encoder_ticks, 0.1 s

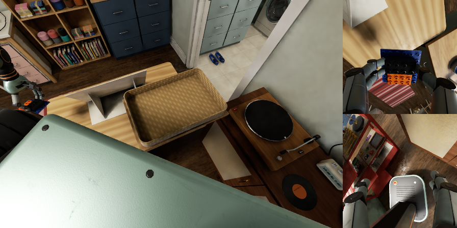R joints -42 2 81 69 -22 36, 170 -174 765, 48 34 -81, 0 -92 -39, 126, tips 0 -75 146, 12 74 147, -12 74 147. L joints -14 79 46 82 -82 -29, 213 791 1081, -25 -1 -97, -94 -25 24, 57, tips 0 38 145, 12 -37 146, -12 -36 146. Torso joints 926. Base. Camera 111 28 1669, 44 17 -88, 37 -93 0
1573,2076,2975,2836,1798,2462,126,0,-75,146,12,74,147,-12,74,147,1884,2943,2570,2982,1114,1719,57,0,38,145,12,-37,146,-12,-36,146,926,0,0,2048

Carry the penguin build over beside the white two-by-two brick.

1573,2077,2974,2837,1798,2462,126,0,-75,146,12,74,147,-12,74,147,1882,2944,2570,2983,1114,1719,43,0,13,139,12,-16,143,-12,-16,142,926,-2,0,2053
